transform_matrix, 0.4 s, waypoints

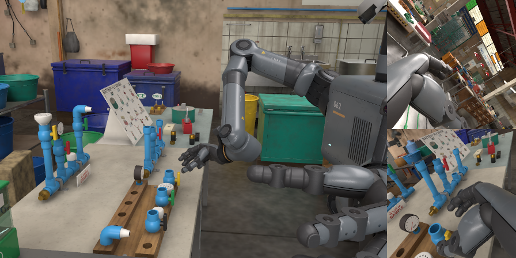R 510 -258 60, 83 -2 -56, -2 -100 0, 57, tips 16 10 123, 27 84 125, 6 84 124, -13 40 66. L 496 504 344, 100 0 7, 0 -100 1, 96, tips 17 13 122, 29 -106 123, 6 -107 125, -18 -107 121. Base. Camera 595 738 479, -11 -95 -29, -99 10 2
right matrix: 0.564 -0.022 0.826 0.510 -0.014 -1.000 -0.017 -0.258 0.826 -0.002 -0.564 0.060; gripper: 0.057; thumb: 0.016 0.010 0.123; index: 0.027 0.084 0.125; middle: 0.006 0.084 0.124; ring: -0.013 0.040 0.066
left matrix: -0.071 0.001 0.997 0.496 0.009 -1.000 0.002 0.504 0.997 0.009 0.071 0.344; gripper: 0.096; thumb: 0.017 0.013 0.122; index: 0.029 -0.106 0.123; middle: 0.006 -0.107 0.125; ring: -0.018 -0.107 0.121
base: 0.000 0.000 0.000

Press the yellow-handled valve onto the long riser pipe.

right matrix: 0.567 -0.020 0.824 0.514 -0.012 -1.000 -0.015 -0.259 0.824 -0.002 -0.567 0.058; gripper: 0.055; thumb: 0.016 0.013 0.123; index: 0.027 0.081 0.125; middle: 0.006 0.081 0.124; ring: -0.013 0.040 0.067
left matrix: -0.071 0.001 0.997 0.495 0.009 -1.000 0.002 0.504 0.997 0.009 0.071 0.344; index: 0.029 -0.106 0.124
